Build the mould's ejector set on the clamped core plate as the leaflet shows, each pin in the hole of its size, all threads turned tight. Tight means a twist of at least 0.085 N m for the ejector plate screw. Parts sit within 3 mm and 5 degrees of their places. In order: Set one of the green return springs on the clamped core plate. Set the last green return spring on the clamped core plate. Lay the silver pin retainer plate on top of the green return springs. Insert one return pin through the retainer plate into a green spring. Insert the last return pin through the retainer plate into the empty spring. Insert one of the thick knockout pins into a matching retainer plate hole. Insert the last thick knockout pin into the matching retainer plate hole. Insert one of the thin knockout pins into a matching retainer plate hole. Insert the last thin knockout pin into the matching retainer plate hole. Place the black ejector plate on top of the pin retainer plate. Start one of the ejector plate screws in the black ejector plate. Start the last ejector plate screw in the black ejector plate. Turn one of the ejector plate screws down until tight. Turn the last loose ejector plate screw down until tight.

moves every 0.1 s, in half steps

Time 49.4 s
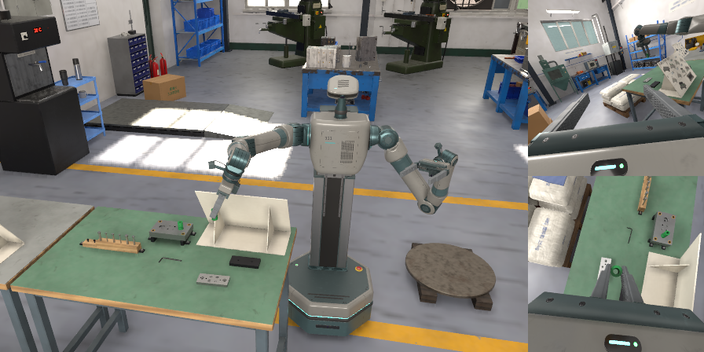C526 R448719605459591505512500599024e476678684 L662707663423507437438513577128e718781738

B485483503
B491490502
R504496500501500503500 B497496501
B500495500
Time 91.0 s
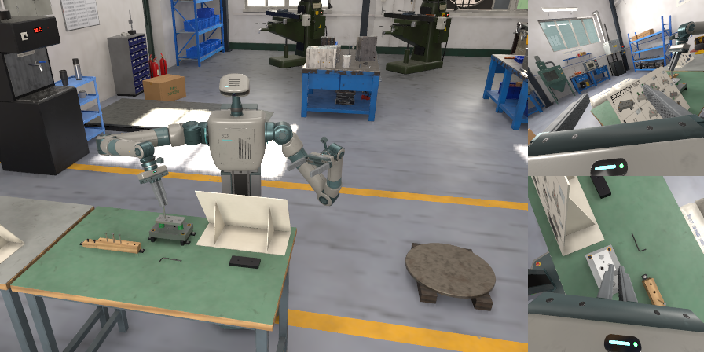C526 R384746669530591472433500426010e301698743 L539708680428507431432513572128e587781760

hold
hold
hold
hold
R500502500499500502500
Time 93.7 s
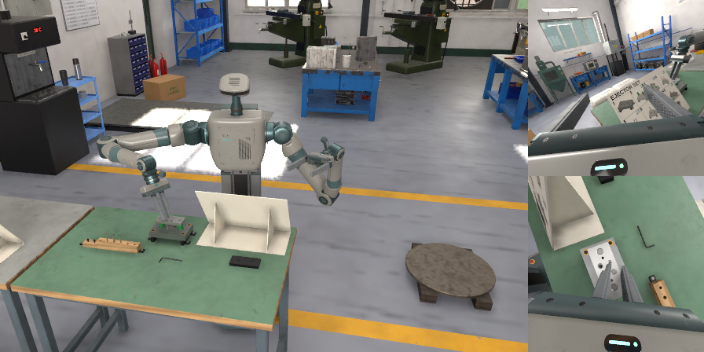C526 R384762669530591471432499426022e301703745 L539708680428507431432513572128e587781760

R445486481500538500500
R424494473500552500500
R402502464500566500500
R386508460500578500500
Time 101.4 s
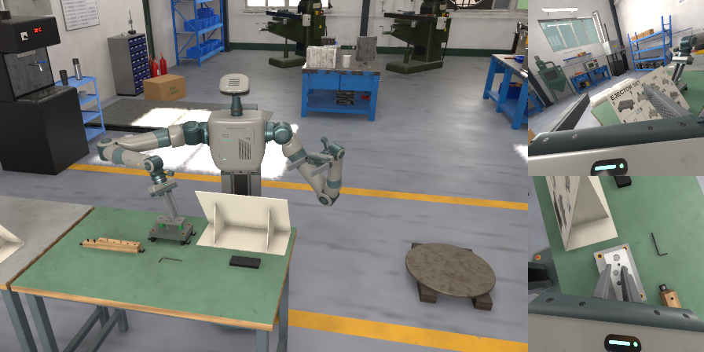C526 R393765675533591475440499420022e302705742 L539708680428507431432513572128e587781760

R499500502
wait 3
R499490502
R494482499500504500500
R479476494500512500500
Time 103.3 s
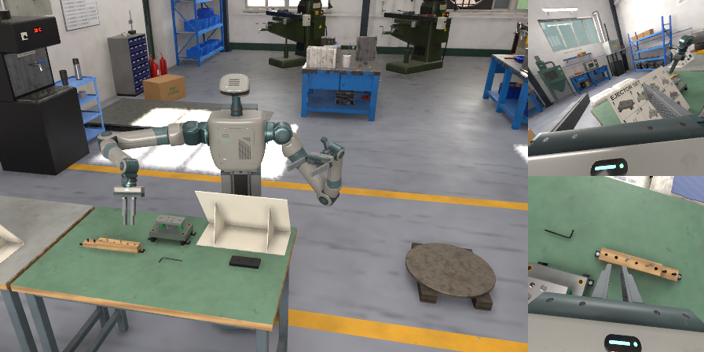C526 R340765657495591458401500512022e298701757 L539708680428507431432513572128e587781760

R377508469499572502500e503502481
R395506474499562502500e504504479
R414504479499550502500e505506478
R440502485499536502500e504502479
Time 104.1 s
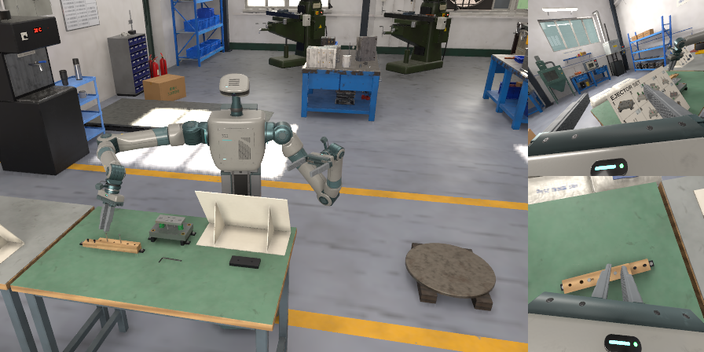C526 R316767651476591465417500556022e299702752 L538708680428507431432513572128e587781760

hold
hold
hold
R501508503500500500497
R503520504500500500495
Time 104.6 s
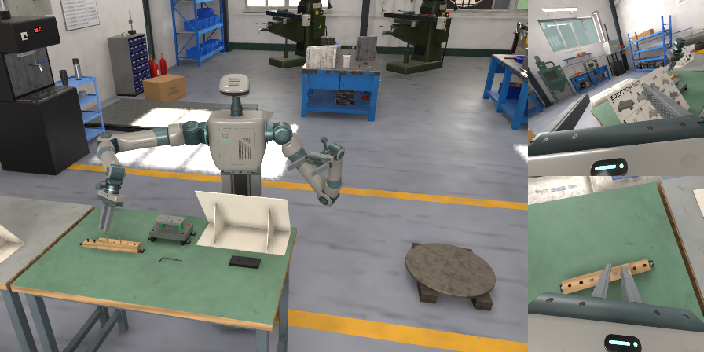C526 R316767651476591465418500557022e299702752 L538708680428507431432513572128e587781760

R503526504
R501524503
R501518503
R501512503
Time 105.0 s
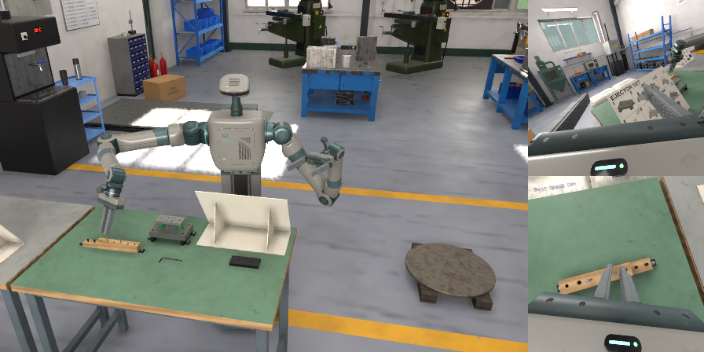C526 R316771651476591465418500557017e299703752 L538708680428507431432513572128e587781760

hold
hold
R502498501
R502498501500500500482
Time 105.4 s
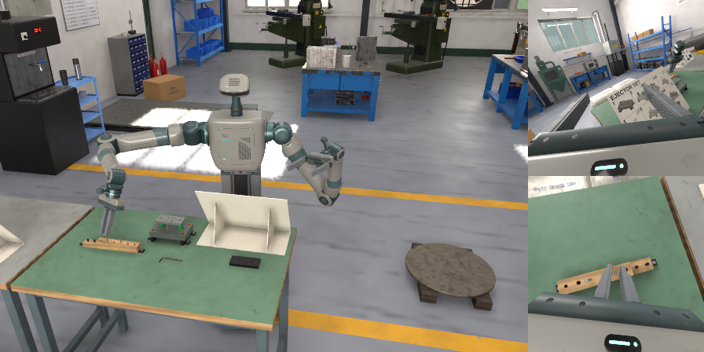C526 R316772651476591465418500557017e299703752 L538708680428507431432513572128e587781760

hold
hold
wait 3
R501484503
R501468503
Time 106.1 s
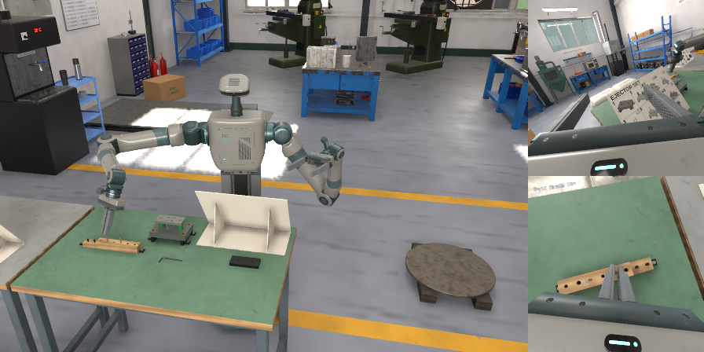C526 R317772651476591465418500557007e299703752 L538708680428507431432513572128e587781760

R501448503
R504432502498498499500
R515422505500490500500
R532416507500480500500
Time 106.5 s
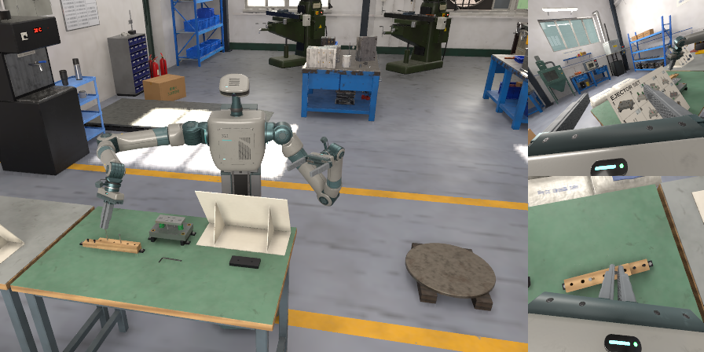C526 R317762651477591464417500555007e299701753 L538708680428507431432513572128e587781760

R560426515500466500500
R587440519500450500500
R613458524500436500500
R631468528500424500500
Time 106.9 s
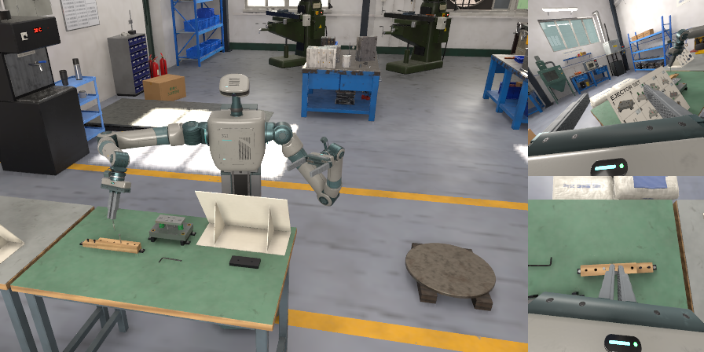C526 R329752653486590460406500534007e298699755 L538708680428507431432513572128e587781760

R643476532500418500500
R647478534500416500500
R650478536500414500500
R650478536501414498500e507498468
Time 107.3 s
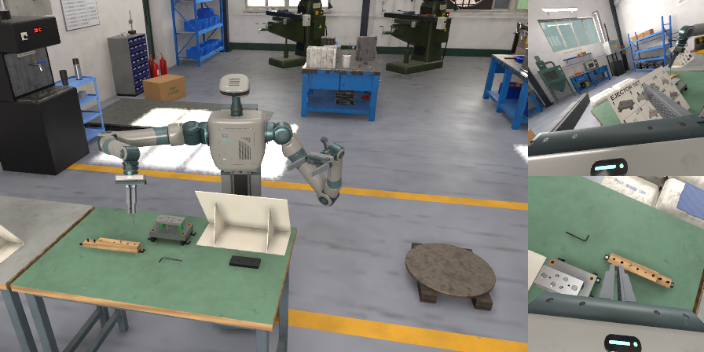C526 R352748658504590458401499488007e298699754 L538708680428507431432513572128e587781760

R651480538501414498500e510500458
R647480538501414498500e513498448
R638484538501420498500
R624486534501428498500
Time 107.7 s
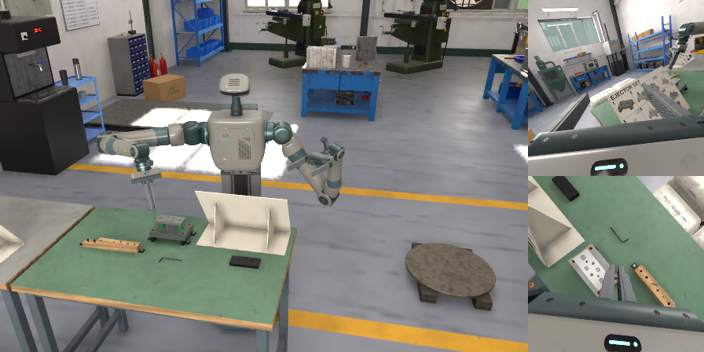C526 R375746664523591465417500444007e300699747 L539708680428507431432513572128e587781760

R602492529501440498500
R580498524498452499500
R554508518498468499500
R532514512500482500500
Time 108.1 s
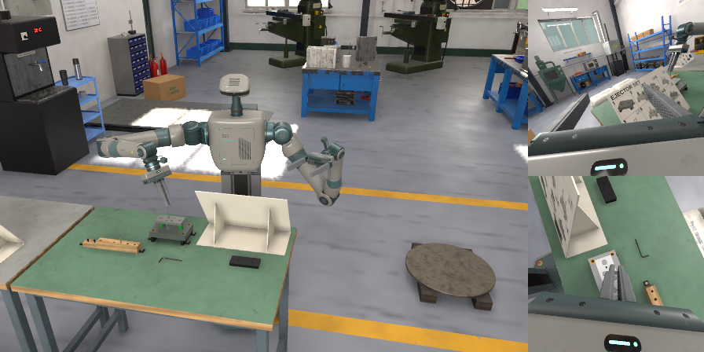C526 R390745668533591473437500422007e303700739 L539708680428507431432513572128e587781760

R514512507
R507508504500496500500
hold
R501500503
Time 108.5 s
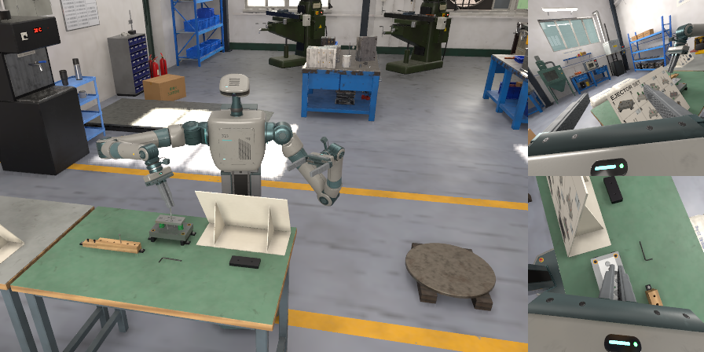C526 R392747669534591474440500420007e303701738 L539708680428507431432513572128e587781760

hold
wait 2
R500502500501500498500
R498506499
R498514499
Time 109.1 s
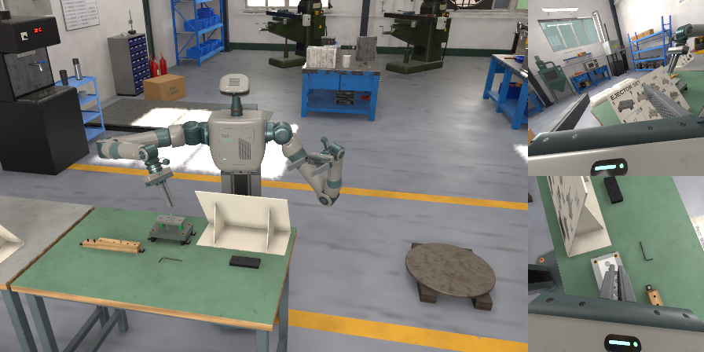C526 R392748669534590475440501420007e303701738 L539708680428507431432513572128e587781760

R500520500
R502528501
R501536503
R501546503
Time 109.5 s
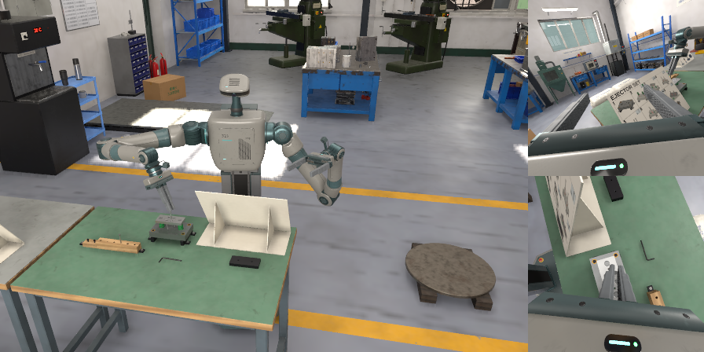C526 R391752669535590475440501420007e303703739 L539708680428507431432513572128e587781760

R501552503
R501552503
R501546503
R501534503
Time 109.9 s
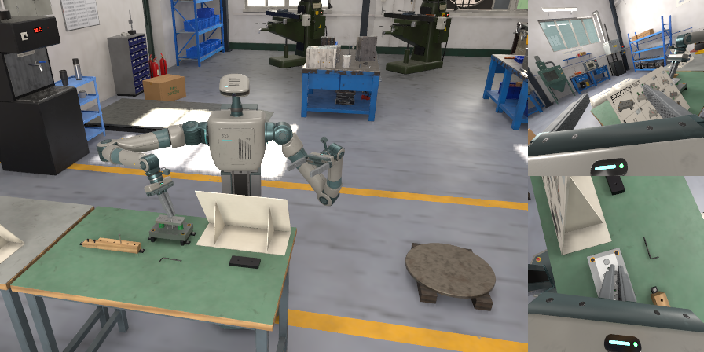C526 R392761669535590475440501420007e303705740 L539708680428507431432513572128e587781760

R501524503
R501516503
R499510502500500500512
hold
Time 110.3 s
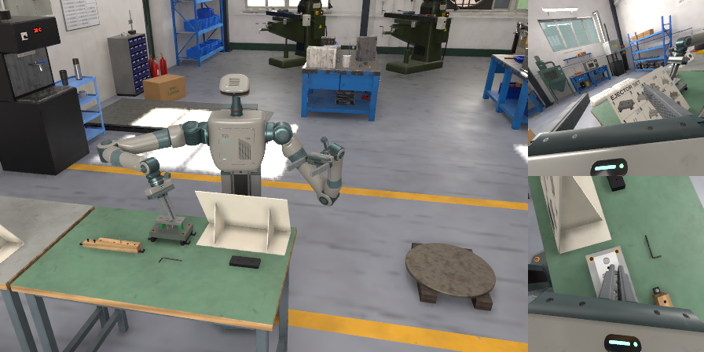C526 R392764669535590475440501420012e303707740 L539708680428507431432513572128e587781760

hold
R501500503
hold
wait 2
R499490502500502500500
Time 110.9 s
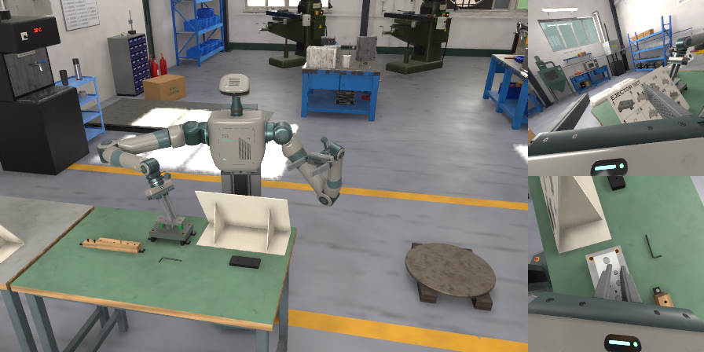C526 R392765669535590475440501420019e303707740 L539708680428507431432513572128e587781760

R494480499500504500500
R481476493500514500500
R466478487500524500500
R447488480500538500500
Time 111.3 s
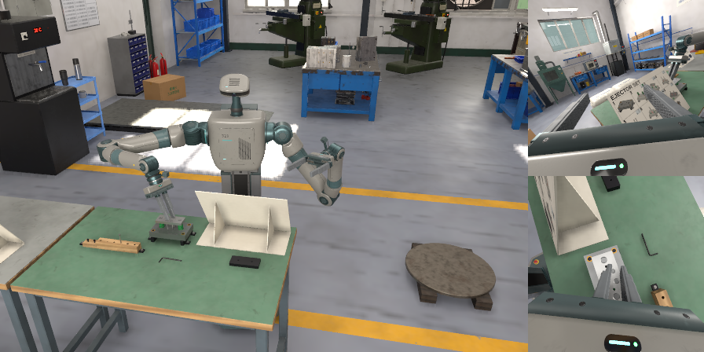C526 R389762668533590473435501424019e302706741 L539708680428507431432513572128e587781760

R429496473500550500500
R406502464502566501500
R388508459502578501500e489486530
R375510455500588500500
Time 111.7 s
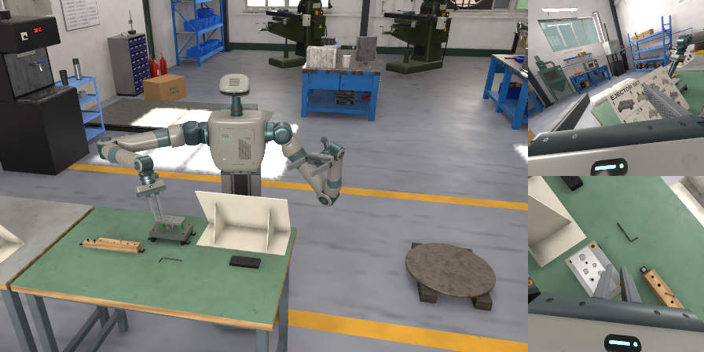C526 R376762662522591465414501449019e301704746 L539708680428507431432513572128e587781760

R369512454499592502503
R364512454499594502500
R367514457501592503500
R376512462501586503500
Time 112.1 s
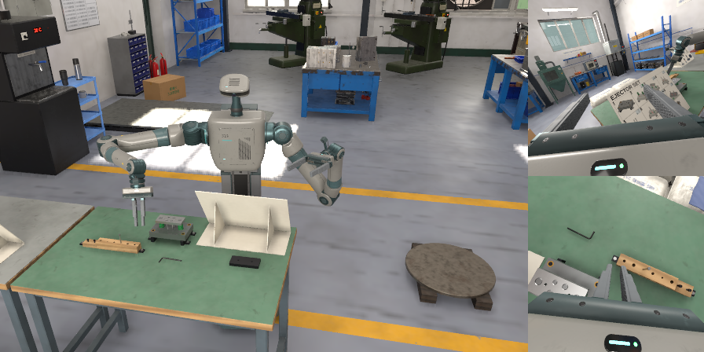C526 R354764654502591459400501499019e300704748 L539708680428507431432513572128e587781760

R389510466499578502503
R409508472499566502503
R426506478499552502500
R448504487499538502500
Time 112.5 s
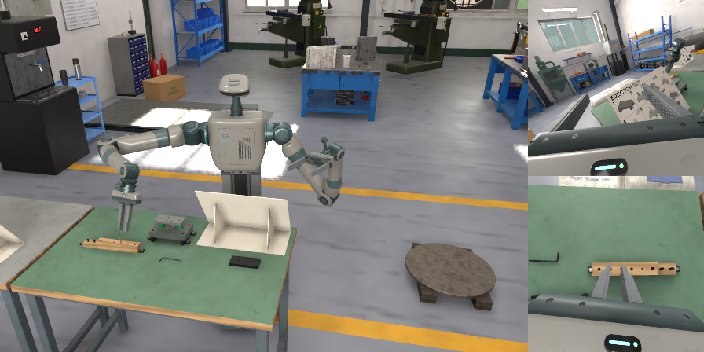C526 R338766649485591462407501537022e301705745 L538708680428507431432513572128e587781760

R464502491499526502500
hold
R491498500
hold
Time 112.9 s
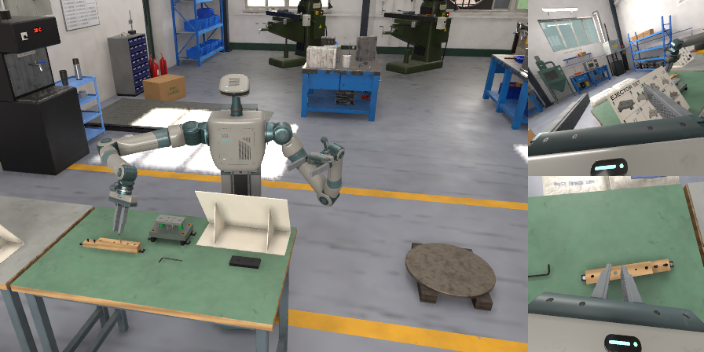C526 R333767647481591463412500547022e301706744 L538708680428507431432513572128e587781760

hold
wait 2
R502508501500500500497
R502518501
R502526501
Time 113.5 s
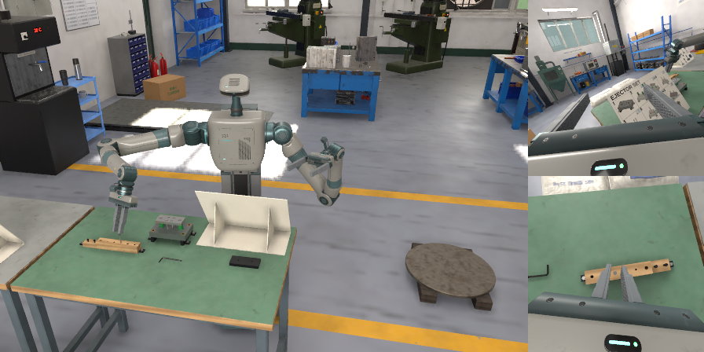C526 R333768647480591463412500547022e301706744 L539708680428507431432513572128e587781760

R501524503
R501518503
R502510501500500500496
hold
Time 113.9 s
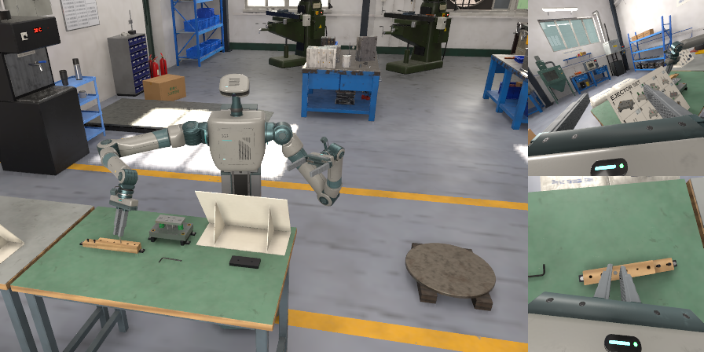C526 R333772647480591463412500548017e302707744 L538708680428507431432513572128e587781760

hold
hold
R501498503500500500482
hold
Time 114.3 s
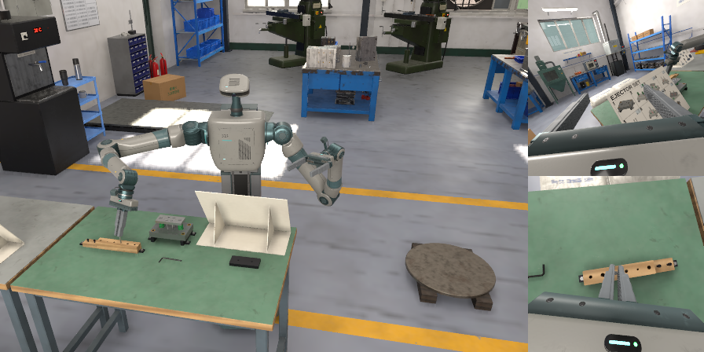C526 R333772647480591464412500548007e302707744 L538708680428507431432513572128e587781760

hold
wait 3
R501486503
R501470503
R501448503
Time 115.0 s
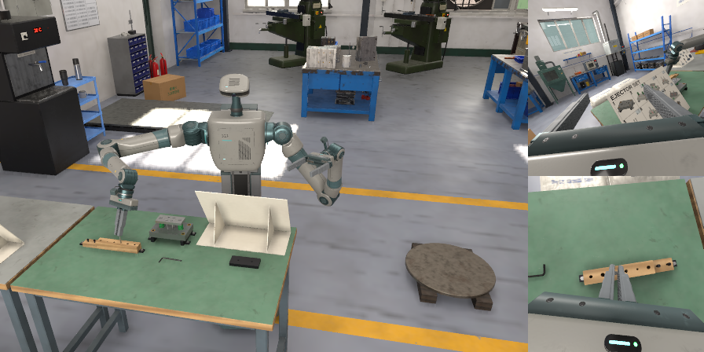C526 R333771647480591464412500548007e302707744 L538708680428507431432513572128e587781760

R504430502500498500500
R510414507500492500500e498472499
R522404514500484500500
R542410523500470500500
